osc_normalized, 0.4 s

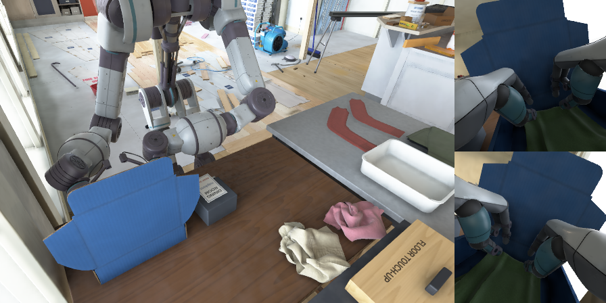R 599 -478 71, 45 21 -87, 89 -1 46, 4, tips 22 40 153, 24 76 155, 9 54 93. L 602 -390 73, 43 -37 -82, -88 0 -47, 4, tips 21 -41 153, 24 -76 155, 9 -55 93. Base. Camera 1116 -518 736, -63 47 -61, 58 82 3

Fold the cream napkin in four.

[-0.079, 0.003, 0.248, 0.004, 0.125, 0.012, 0.92, 0.000, 0.000, 0.000, 0.000, 0.000, 0.000, 0.000, 0.000, 0.000, -0.087, 0.038, 0.242, 0.001, 0.143, 0.000, 0.92, 0.000, 0.000, 0.000, 0.000, 0.000, 0.000, 0.000, 0.000, 0.000, 0.000, 0.000, 0.000]
